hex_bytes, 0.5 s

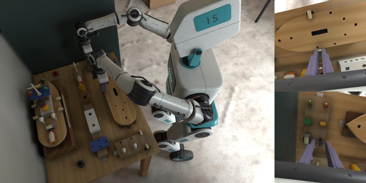R -305 927 836, 0 100 0, 38 0 -92, 35. L -191 896 598, -4 100 -2, 33 0 -94, 11. Base. Camera 1011, 0 84 54, 100 0 0

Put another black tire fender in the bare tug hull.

800800800800800800B927F979982E7F27F2776FFF800800800
